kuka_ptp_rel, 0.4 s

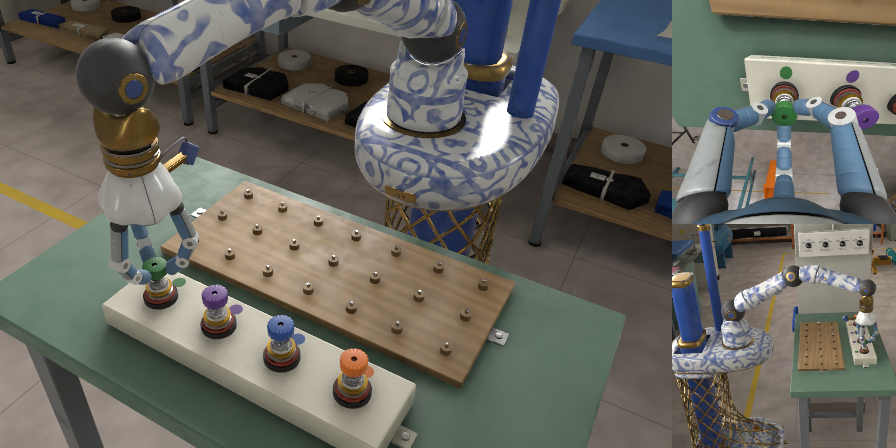R joints 1 55 -20 50 16 77 -79, 668 -103 975, 0 -1 -100, 46 89 -1, 23, tips 0 -19 146, 18 10 146, -16 10 146. Torso joints 542. Base. Camera 1065 375 1498, -69 -38 -62, -50 87 2

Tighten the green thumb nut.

PTP_REL {A1 -3.28, A2 1.36, A3 -8.59, A4 -0.18, A5 7.40, A6 1.20, A7 44.70}
GRIP(8.3)
